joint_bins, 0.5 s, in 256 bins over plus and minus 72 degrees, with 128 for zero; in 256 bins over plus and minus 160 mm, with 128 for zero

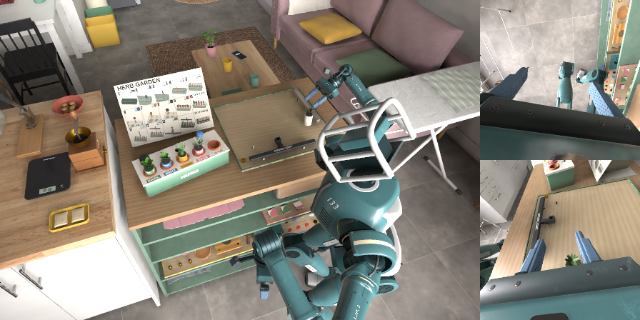R joints 104 143 -82 82 -42 99 -78, 95 -615 166, 76 41 -49, 48 -88 0, 54. L joints 114 64 -88 124 -68 103 -117, 339 250 178, 0 0 -100, 0 -100 0, 110. Torso joints 274. Base. Camera 384 665 1174, 3 -66 -75, -100 -3 -2

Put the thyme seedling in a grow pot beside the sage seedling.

135 123 115 99 120 138 103 125 128 128 128 128 128 128 128 255 128 128 128 128
